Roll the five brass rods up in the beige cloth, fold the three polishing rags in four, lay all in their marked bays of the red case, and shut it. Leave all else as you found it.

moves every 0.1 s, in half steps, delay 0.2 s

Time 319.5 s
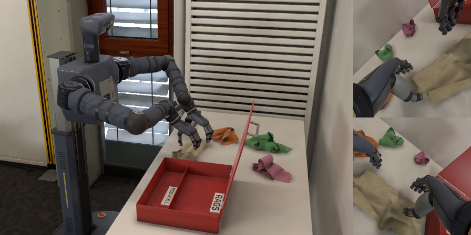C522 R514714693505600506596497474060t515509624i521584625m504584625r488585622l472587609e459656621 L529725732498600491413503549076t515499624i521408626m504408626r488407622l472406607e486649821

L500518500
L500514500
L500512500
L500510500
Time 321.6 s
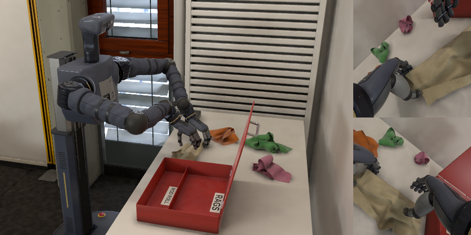C522 R514714693505600506596497474060t515509624i521584625m504584625r488585622l472587609e459656621 L528732731498600491413503549051t514488624i521421626m504424626r488422622l473421610e487652819

L498502497t501495500i500505500m500506500r500505500l500503500
Lt501495500i500506500m500506500r500505500l500503500
L496502498t501495500i500506500m500506500r500505500l500503500
Lt500495500i500506500m500506500r500505500l500504500
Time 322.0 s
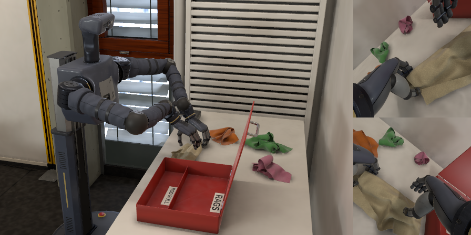C522 R514714693505600506596497474060t515509624i521584625m504584625r488585622l472587609e459656621 L527732731498600491413503549039t514483624i521427626m504431626r488429622l473425610e487653819

L496502498t500495500i500506500m500506500r500505500l500504500
Lt500495500i500506500m500506500r500505500l500504500
Lt500495500i500506500m500506500r500505500l500505500
L500502500t500495500i500506500m500506500r500505500l500505500
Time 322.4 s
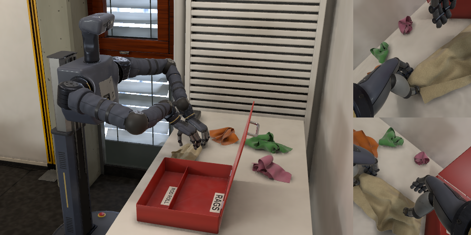C522 R514714693505600506596497474060t515509624i521584625m504584625r488585622l472587609e459656621 L527732730498600491413503549027t515478624i521434626m504438626r488435622l473429610e487653819

Lt500495500i500506500m500506500r500506500l500506500
Lt500495500i500507500m500506500r500506500l500506500
Lt500494500i500507500m500506500r500506500l500506500
Lt500494500i500507499m500506500r500506500l500506500
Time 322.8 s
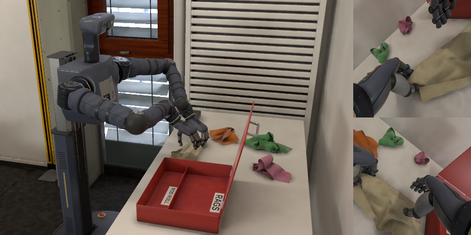C522 R514714693505600506596497474060t515509624i521584625m504584625r488585622l472587609e459656621 L527732730498600491413503549015t515473624i521441626m504445626r488441622l472435610e487653819

Lt500494500i500508499m500506500r500506500l500506500
Lt500494500i500507499r500506500l500506500
Lt500493499i500506498r500506500l500506500
Lt500492499i500505498l500506500
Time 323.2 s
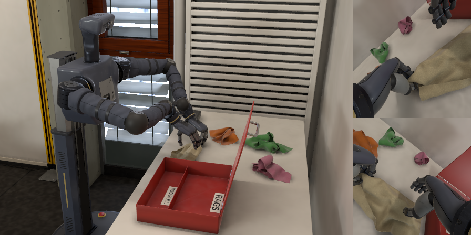C522 R514714693505600506596497474060t515509624i521584625m504584625r488585622l472587609e459655621 L527732730499600491413503549004t515468625i521447626m504450626r488449622l472443610e487653819

Lt500493498m501503498l501505499
Lt501489497i499506498m501505498
Lt501486495i499508497m501506497
Lt501486496l500501500
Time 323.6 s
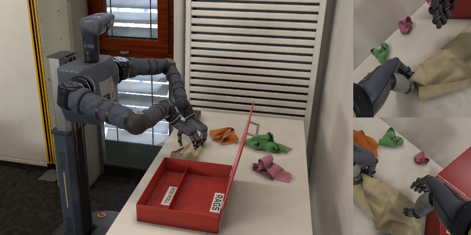C522 R514714693505600506596497474060t515509624i521584625m504584625r488585622l472587609e459656621 L527731730499600491413503549002t515467625i522449626m504450626r488453622l472450609e487653819

hold
hold
L498504501t501485495i498510496m500506497
Lt502476491i498514495m500509496
L498502501t503470487i498518492m501510494
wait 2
Li499519492m499511494
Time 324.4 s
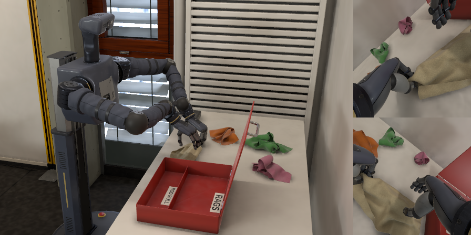C522 R514714693505600506596497474060t515509624i521584625m504584625r488585622l472587609e459656621 L527731730498600491413503549000t515464624i521448626m503451626r488454622l473451609e487653819

hold
hold
Lt503471487
hold
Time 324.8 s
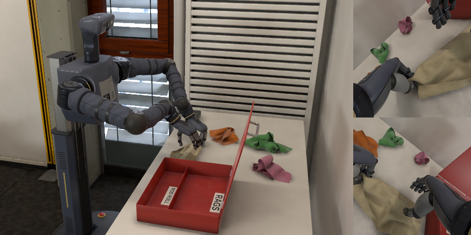C522 R514714693505600506596497474060t515509624i521584625m504584625r488585622l472587609e459656621 L527731730498600491413503549000t515463624i520449626m502452626r488454622l473451609e487653819

hold
L500500500
R499498498 L502496499497502502500
R499496498 L501492497495502503500
R501494497 L499490498493502504500
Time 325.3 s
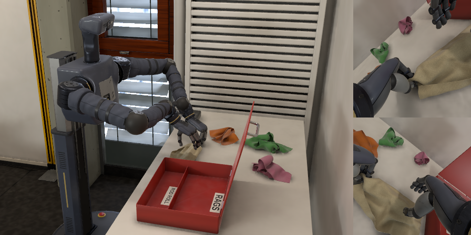C522 R514714693505600506596497474060t515509624i521584625m504584625r488585622l472587609e459656621 L527731730498600490413503549000t515463624i521449626m502453626r488454622l473451609e487653819

R498494497 L499488498491502505500
R498494497 L499486498493502504500
R498494497 L498486497493504504500
R498496497 L499486498491504505500
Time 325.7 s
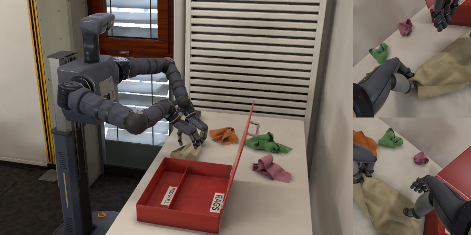C522 R514713692505600506596497474060t515509624i521584625m504584625r488585622l472587609e459655620 L527729730494599485414503550000t515463624i521449626m502453626r488454622l473451609e486652821

R498496497 L500486500491504505500
R499496498 L499486498490504506500
R499496498 L499486498490504506500
R498496497 L500484500490504506500
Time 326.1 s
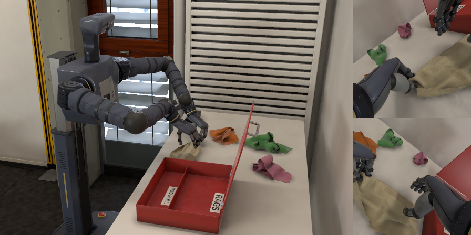C522 R513712692505600506596497474060t515509624i521584625m504584625r488585622l472587609e459654619 L526726729490597479415503553000t515463624i521449626m502453625r488454622l473451609e485650822

R498496497 L500484500488504507500
R498496497 L499484498488506507500e498486504
R498496497 L499484498490506506500e499482503
R499496498 L500486500489504504500e498486504
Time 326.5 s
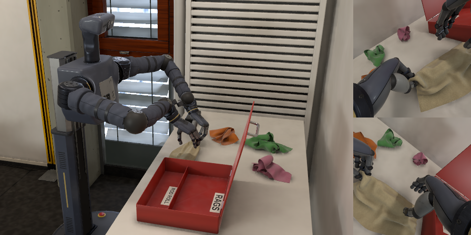C522 R513711691505600506596497474060t515509624i521584625m504584625r488585622l472587609e458654619 L526724729485595472417503555000t515463624i521449626m502453625r488454622l473451609e484648824

R499496498 L500488500490504503500
L500490500493502504500
L500492500
hold
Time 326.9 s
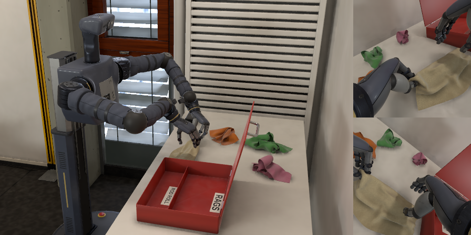C522 R513710691505600506596497474060t515509624i521584625m504584625r488585622l472587609e458653618 L526721728481592465419505558000t515463624i521449626m502453625r488454622l473451609e483645824

hold
hold
hold
hold
R498498501
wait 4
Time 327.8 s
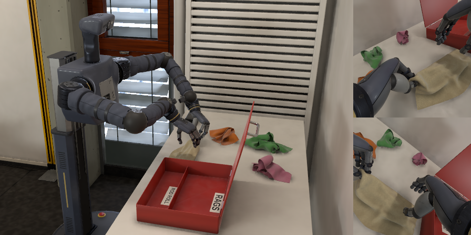C522 R513710691505600506596497474060t515509624i521584625m504584625r488585622l472587609e458653618 L526721728480591465418504558000t515463624i521449626m502453625r488454622l473451609e483645825

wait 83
L498496501
L498494501
L500492500
L500488500
L500488500
L498488501
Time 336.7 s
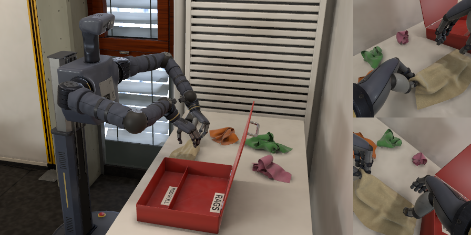C522 R513710691505600506596497474060t515509624i521584625m504584625r488585622l472587609e458653618 L526720728480591465418504558000t515463624i521449626m502453625r488454622l473451609e483645825

L498488501
L500488500
L500490500
L498490501
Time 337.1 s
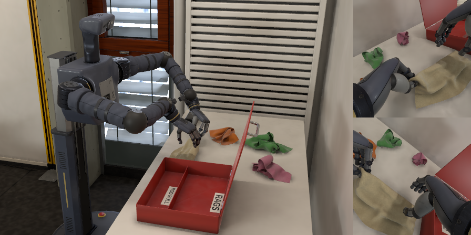C522 R513710691505600506596497474060t515509624i521584625m504584625r488585622l472587609e458653618 L526718728480591465418504558000t515463624i521449626m502453625r488454622l473451609e483644825

L498492501
L500492500
hold
hold
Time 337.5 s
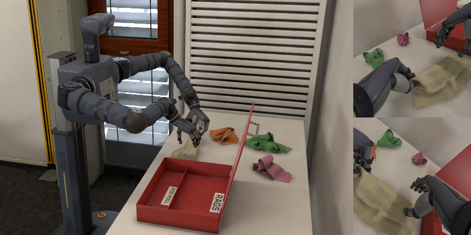C522 R513710691505600506596497474060t515509624i521584625m504584625r488585622l472587609e458653618 L526717728480591465418504558000t515463624i521449626m502453625r488454622l473451609e482644826

hold
hold
R494502494t500492500i500507500m500508500r500507500l500507499 L498500501
R490504487t500491500i500509500m500509500r500509500l500508498 L498504501502500499500
R488508479 L498510501505500497500
